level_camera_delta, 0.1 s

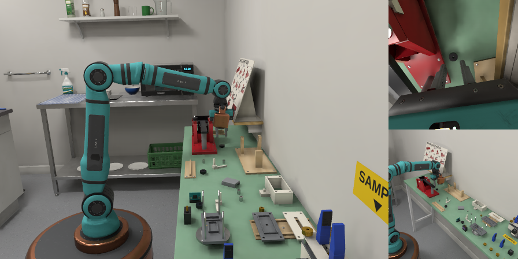R 124 418 1431, 2 100 0, 100 -2 0, 32. Camera 490, -1 26 96, 100 3 0

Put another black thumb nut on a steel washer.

R500504500500500500500
